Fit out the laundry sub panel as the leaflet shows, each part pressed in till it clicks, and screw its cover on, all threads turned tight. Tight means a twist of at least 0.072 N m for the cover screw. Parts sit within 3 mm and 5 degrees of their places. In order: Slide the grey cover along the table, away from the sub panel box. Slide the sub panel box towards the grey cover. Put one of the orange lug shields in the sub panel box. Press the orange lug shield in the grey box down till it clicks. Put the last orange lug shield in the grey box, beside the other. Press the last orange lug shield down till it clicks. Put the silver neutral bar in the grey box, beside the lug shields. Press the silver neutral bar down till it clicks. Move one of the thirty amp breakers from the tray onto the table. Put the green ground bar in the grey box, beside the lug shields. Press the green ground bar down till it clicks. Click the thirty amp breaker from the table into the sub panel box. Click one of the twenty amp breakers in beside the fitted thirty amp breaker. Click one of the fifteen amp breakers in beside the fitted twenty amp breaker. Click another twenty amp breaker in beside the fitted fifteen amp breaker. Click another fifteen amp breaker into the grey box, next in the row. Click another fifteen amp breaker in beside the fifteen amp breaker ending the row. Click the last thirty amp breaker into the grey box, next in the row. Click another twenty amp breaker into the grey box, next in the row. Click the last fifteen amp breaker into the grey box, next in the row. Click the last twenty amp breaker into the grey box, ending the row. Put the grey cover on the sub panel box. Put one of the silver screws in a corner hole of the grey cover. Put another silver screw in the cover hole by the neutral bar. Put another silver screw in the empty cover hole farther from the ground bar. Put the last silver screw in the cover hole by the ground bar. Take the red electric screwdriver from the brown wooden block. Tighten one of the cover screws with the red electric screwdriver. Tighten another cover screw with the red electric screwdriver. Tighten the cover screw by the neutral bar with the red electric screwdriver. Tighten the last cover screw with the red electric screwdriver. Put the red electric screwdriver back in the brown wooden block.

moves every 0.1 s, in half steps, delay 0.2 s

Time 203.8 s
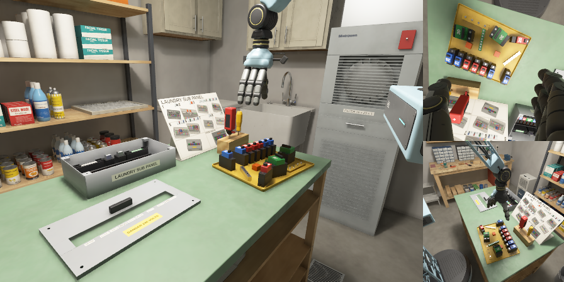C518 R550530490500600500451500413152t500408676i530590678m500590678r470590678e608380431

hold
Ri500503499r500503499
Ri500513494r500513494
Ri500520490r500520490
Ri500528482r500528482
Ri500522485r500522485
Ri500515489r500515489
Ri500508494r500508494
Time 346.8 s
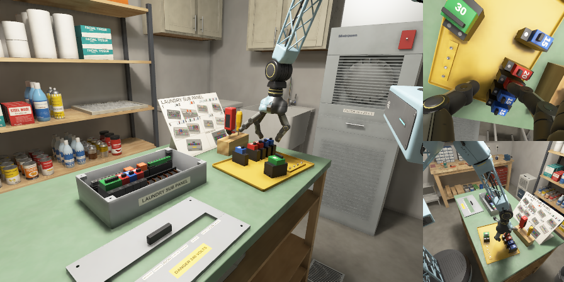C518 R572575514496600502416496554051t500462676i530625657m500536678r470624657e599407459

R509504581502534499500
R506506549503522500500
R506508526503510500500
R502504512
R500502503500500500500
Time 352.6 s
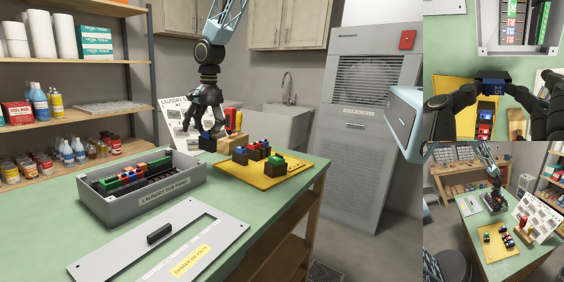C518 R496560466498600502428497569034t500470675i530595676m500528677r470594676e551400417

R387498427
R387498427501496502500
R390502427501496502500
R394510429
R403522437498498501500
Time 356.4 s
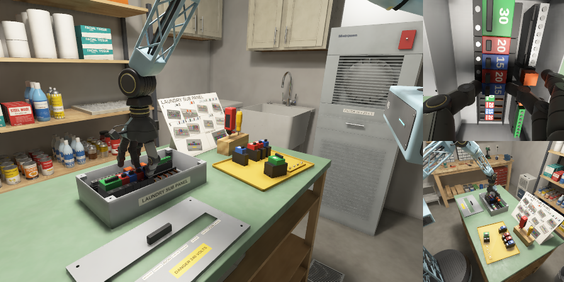C518 R450583435498600502425497566040t500467675i530595676m500531677r470594676e522427402

R509464505t500497501i500515492m500502501r500515492
R532460520500502500500i500515490m500502501r500516490
R559464537t500499501i500516489r500516489
R587476556500504500500i500513490r500513490
R603490566i500509493r500509493
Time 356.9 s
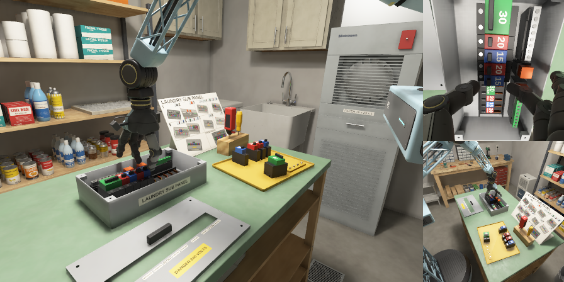C518 R454575437498600502425497566049t500462675i530612667m500535678r470613667e527419404

R612500571499504498500i500505496
R613500573
R613500573500504500500i500501499r500501499
R615500572
R615500572500504500500
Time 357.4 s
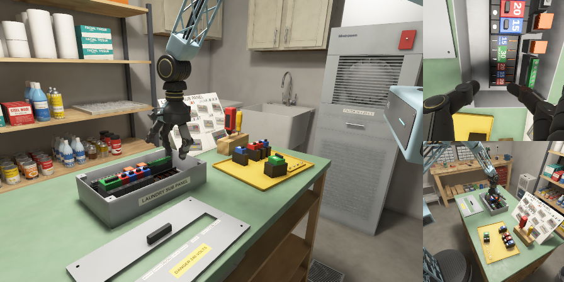C518 R480573454498600502427497568050t500462676i530625657m500536678r470623658e540410416

R613500573i500503497
R613500573499504498500
R612500571
R612500571502504499500
R612500571502504499500
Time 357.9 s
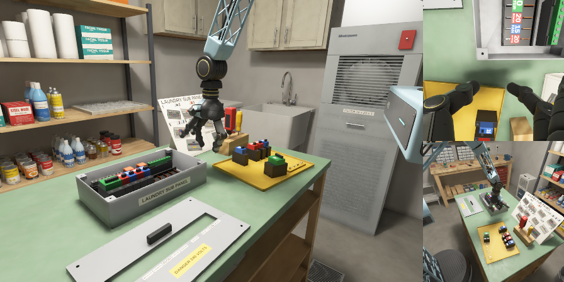C518 R509573472497600502429497570050t500462676i530622659m500536678r470623658e556405431

R614500570500504500500
R613500573500504500500
R615500574
R610500573499504498500
R606500579
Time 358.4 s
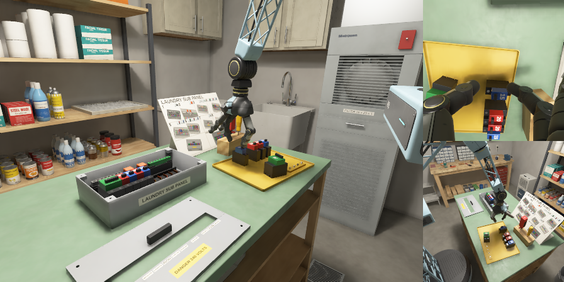C518 R538573490497600503431496572050t500462676i530622659m500536678r470623658e574403444

R597500588500504500500
R584500600
R566500604500504500500
R547506593
R535514572
